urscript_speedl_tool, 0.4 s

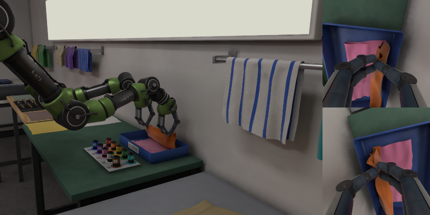R 42 385 1269, 14 99 7, -89 16 -43, 0, tips 0 -4 143, 12 9 145, -12 12 145. L -71 386 1416, 13 99 8, 83 -15 53, 0, tips 0 5 143, 12 -8 145, -12 -7 145. Base. Camera 487, 0 21 98, 100 0 0

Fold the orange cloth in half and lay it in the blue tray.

speedl(in_tool([-0.005, -0.049, -0.042, 0.09, 0.00, 0.00]), a=5) # right
rq_move(255) # right
set_thumb([0.000, 0.000, 0.000]) # right
set_index([0.000, 0.000, 0.000]) # right
set_middle([0.000, 0.000, 0.000]) # right
speedl(in_tool([0.000, 0.033, -0.044, -0.10, -0.01, 0.00]), a=5) # left
rq_move(255) # left
set_thumb([0.000, 0.000, 0.000]) # left
set_index([0.000, 0.000, 0.000]) # left
set_middle([0.000, 0.000, 0.000]) # left
set_base([0.000, 0.000, 0.000])
